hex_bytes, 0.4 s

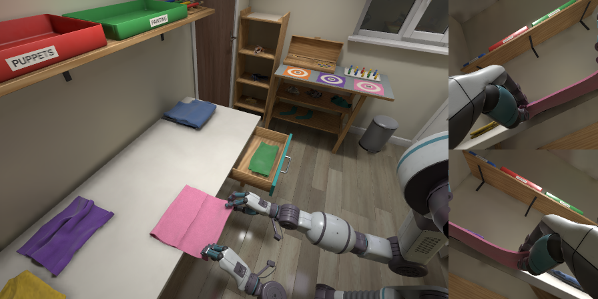R 60 812 513, -83 51 24, -46 -86 22, 0, tips 20 48 154, 31 67 156, 4 62 154. L -28 812 311, -74 51 44, 47 86 -20, 0, tips 20 -47 153, 30 -65 154, 8 -64 154. Base. Camera 1649, 3 68 73, 100 -4 0

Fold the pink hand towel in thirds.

80B9AE7ECA437F4835FFF80080080080080080080080080080A6417E95C480B7C0FFC80080080080280C7FD800800800800800800
